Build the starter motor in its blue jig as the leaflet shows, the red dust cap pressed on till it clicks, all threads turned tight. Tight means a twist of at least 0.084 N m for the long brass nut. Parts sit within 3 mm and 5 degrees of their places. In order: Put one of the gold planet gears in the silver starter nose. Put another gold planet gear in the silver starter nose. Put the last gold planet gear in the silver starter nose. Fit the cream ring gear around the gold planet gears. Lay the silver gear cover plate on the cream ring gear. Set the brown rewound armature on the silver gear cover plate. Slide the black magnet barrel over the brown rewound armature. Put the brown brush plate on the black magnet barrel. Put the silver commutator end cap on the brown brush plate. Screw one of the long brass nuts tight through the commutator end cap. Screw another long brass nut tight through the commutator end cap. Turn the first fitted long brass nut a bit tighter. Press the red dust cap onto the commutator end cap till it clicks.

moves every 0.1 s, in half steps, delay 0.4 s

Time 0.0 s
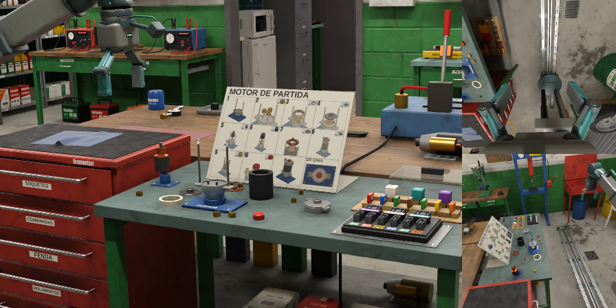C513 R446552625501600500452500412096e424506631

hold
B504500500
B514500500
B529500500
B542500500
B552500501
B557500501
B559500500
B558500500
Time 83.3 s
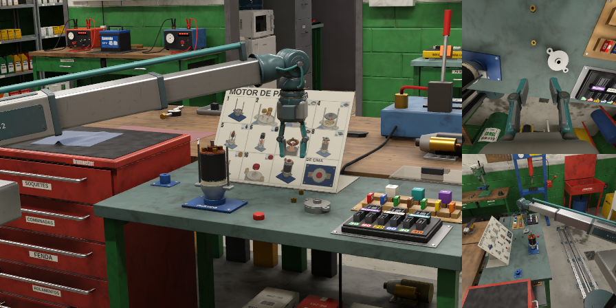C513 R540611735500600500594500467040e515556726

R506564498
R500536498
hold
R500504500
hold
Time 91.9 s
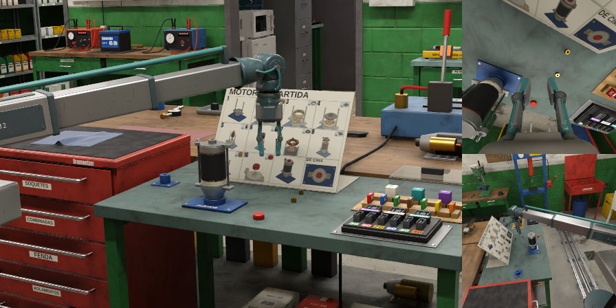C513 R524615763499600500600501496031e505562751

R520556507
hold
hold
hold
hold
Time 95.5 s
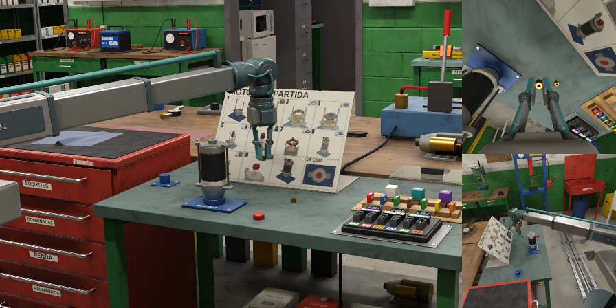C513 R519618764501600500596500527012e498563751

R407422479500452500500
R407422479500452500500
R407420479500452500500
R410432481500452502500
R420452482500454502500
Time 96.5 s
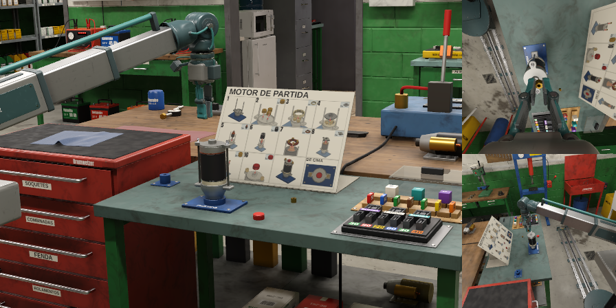C513 R481586756500600500556500583012e461536742

R500530500
hold
hold
hold
R500508500
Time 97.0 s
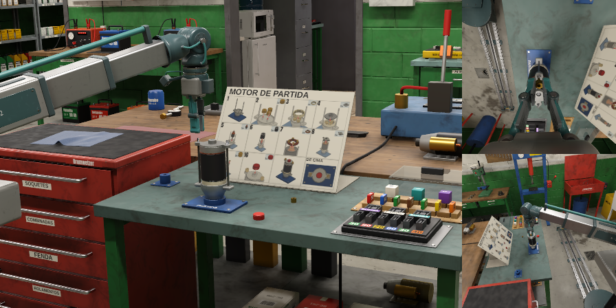C513 R475595755500600500543500590012e456544740

R500514500
R500522500
R500524500
hold
hold
hold
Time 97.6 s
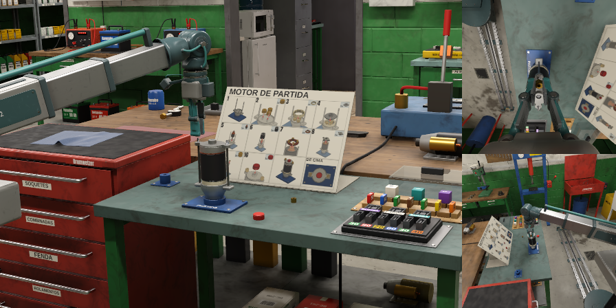C513 R475598755500600500543500590012e456546740

R498502500500546500500
R498502500500592500500
R498502500500628500500
R500502500500640500500
R500502500500644500500
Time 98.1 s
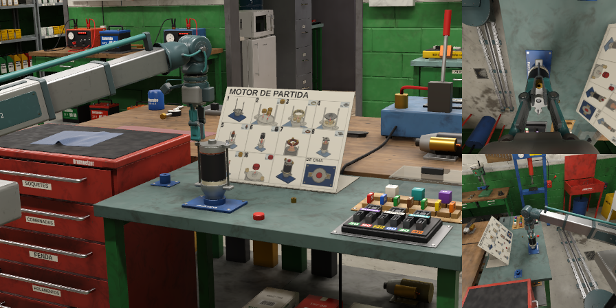C513 R475601755500600500543500590012e456548740

R500502500500646500500
R498502500500646500500
R498504500500646500500
R498502500500646500500
R498502500500646500500
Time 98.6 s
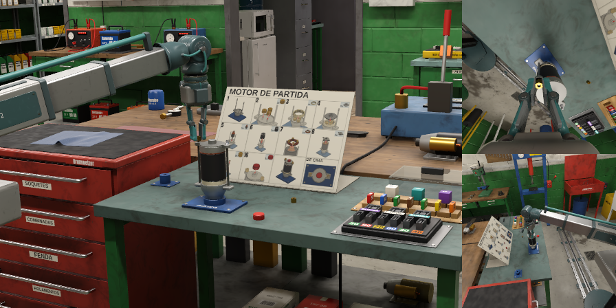C513 R475601755500600500595500532012e455548740

R498502500500646500500
R498502500500646500500
R498502500500646500500
R498502500502646500500
R498502500502646500500
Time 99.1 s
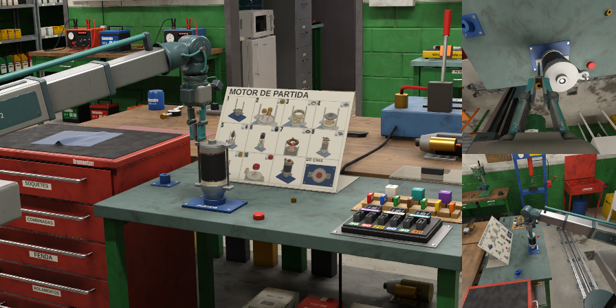C513 R476601755500600500576499435012e455548740

R498502500502648500500
R498502500500646500500
R498502500500646500500
R498502500500646500500
R498502500502646500500
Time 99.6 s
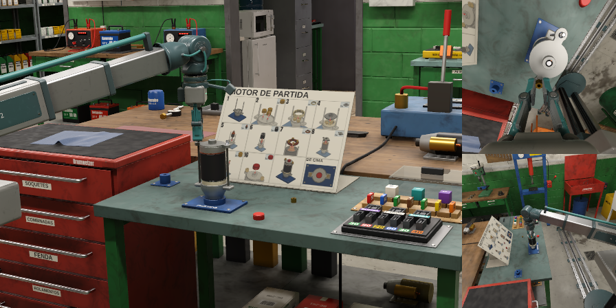C513 R476601755500600500482500402012e455548740

R498502500502646500500
R498502500502646500500
R498502500500646500500
R498502500500640500500
R498502500500600500500
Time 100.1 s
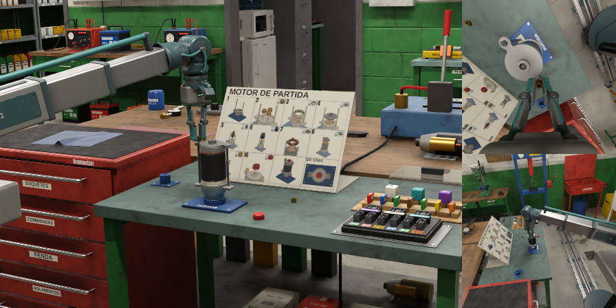C513 R476601755500600500406500466012e456548740

R498502500500556500500
hold
hold
hold
hold
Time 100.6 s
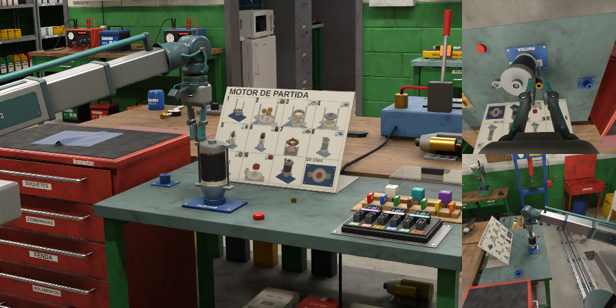C513 R475601755500600500419500558012e455548740

R498502500500500500510
R498502500500498502509
hold
R500502500500498500500
hold
hold
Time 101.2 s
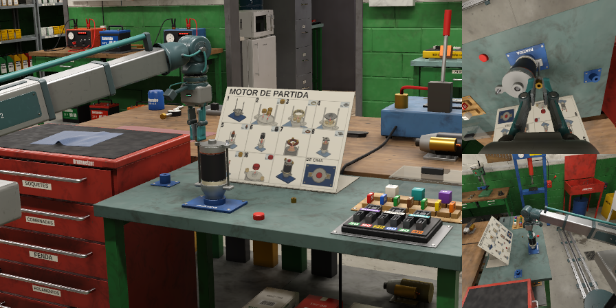C513 R475601755500600500425500566012e455548740

R500500500500476500500
R500500500500434500500
R500500500500394500500
R500500500500370500500
R500500500500362500500
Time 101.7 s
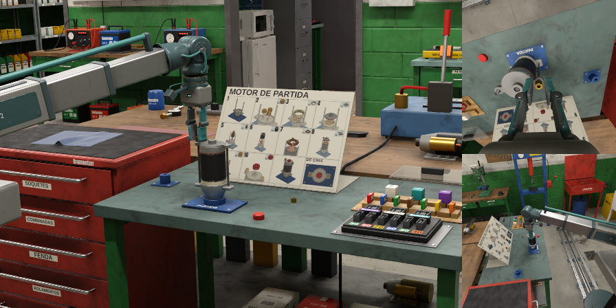C513 R475601755500600500425500566021e455549740

R500500500500360500500
R500500500500360500500
R500498500500358500500
R500498500500358500500
R500498500500358500500
